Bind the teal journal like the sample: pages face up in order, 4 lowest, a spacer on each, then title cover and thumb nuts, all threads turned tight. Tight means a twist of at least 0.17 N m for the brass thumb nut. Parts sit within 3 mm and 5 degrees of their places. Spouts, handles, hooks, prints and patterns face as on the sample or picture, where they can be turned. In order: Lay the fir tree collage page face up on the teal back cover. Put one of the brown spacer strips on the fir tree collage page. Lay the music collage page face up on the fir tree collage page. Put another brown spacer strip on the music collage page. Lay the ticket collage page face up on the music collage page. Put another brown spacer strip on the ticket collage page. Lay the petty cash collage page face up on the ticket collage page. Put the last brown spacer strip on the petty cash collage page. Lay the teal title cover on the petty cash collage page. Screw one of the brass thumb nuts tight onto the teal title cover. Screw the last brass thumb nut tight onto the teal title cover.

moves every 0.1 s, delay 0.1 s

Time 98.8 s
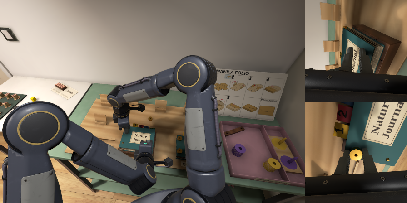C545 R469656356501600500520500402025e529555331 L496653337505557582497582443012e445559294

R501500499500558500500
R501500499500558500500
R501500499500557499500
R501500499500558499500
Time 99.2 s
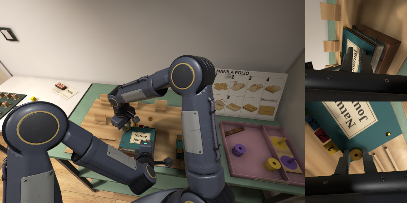C545 R469656356500600500433500425025e525552326 L496653337505557582497582443012e445559294

R500500499500558500500
R500500498501559500500
R500500498501557500500
R500500498500557500500
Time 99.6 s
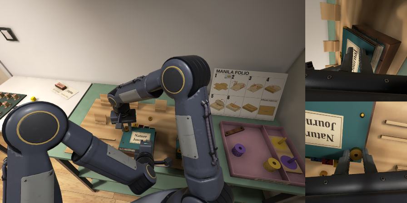C545 R469656356500600500400500490025e519549321 L496653337505557582497582443012e445559294

R500500499500557500500
R500500499500557500500
R500500499500558500500e487498489
R500500499500558500500
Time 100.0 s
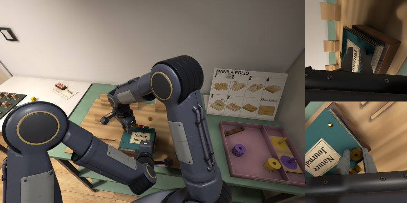C545 R469656356500600500433500574025e513547316 L496653337505557582497582443012e445559294

R500500499500558500500
R500500499500556500500
R500500499501557500500
R500500499501553499510
